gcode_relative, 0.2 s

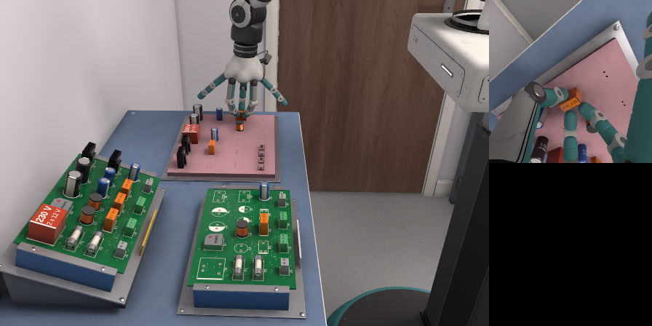R 525 -254 31, 8 0 -100, 0 100 0, 22, tips 0 -19 147, 112 -36 129, 11 15 147, -11 15 146, -113 -37 129. Base. Camera 454 846 516, 5 -86 -51, -100 -5 -1

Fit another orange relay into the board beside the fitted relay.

G91 G1 X0.0 Y0.0 Z-2.6 A0.0 B0.0 C0.0 S22.4
